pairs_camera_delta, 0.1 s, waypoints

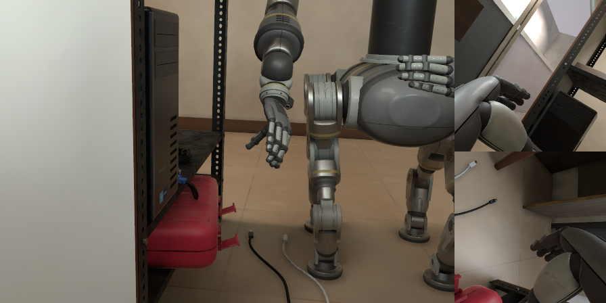R 74 5 959, -53 84 6, 50 37 -79, 81, tips 13 -10 103, 18 89 104, 3 90 105, -11 90 102, -24 88 86. L 308 -140 787, -90 -6 44, 43 10 90, 81, tips 13 10 103, 18 -89 104, 3 -89 105, -11 -90 102, -24 -88 86. Camera 623, 3 -97 -23

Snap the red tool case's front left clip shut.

R: position x=+0 y=+19 z=+1 rotation rx=+13.0 ry=-11.5 rz=+6.8
